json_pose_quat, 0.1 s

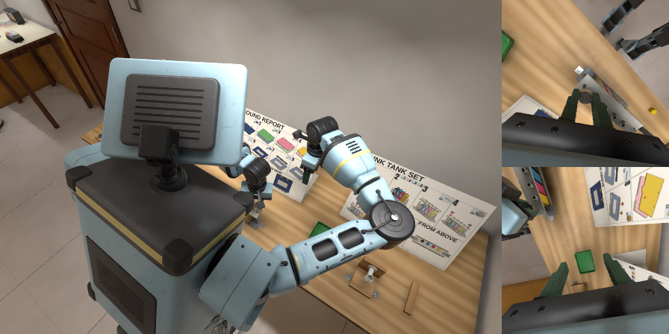R 491 -193 291, 0 0 -100, 100 1 0, 65. L 352 -60 144, -1 -1 -100, -50 86 0, 24. Base. Camera -100 -359 1037, 52 37 -77, 58 -82 -1
{"right": {"position": [0.491, -0.193, 0.291], "rotation": [0.000, 0.705, 0.709, -0.002], "gripper": 0.065}, "left": {"position": [0.352, -0.060, 0.144], "rotation": [0.005, 0.261, -0.965, 0.004], "gripper": 0.024}, "base": [0.000, 0.000, 0.000]}

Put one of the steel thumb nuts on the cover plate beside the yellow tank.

{"left": {"position": [0.352, -0.060, 0.139], "gripper": 0.008}}
